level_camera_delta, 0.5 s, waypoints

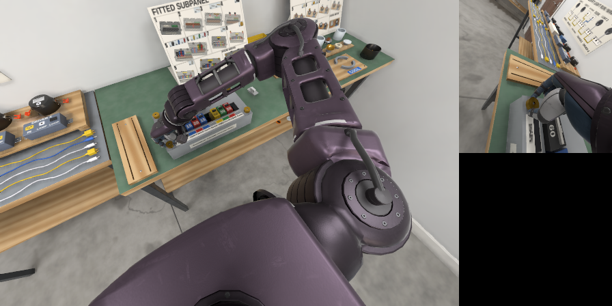R -206 445 269, 0 100 0, -100 0 0, 9, tips 7 24 104, 15 53 105, 6 38 53, -9 36 47, -18 35 43. Base. Camera 1373, 0 88 47, 100 0 0

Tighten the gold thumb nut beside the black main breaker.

R499499501500517499491t515536481i505467482r500500500l501500501 B500500500
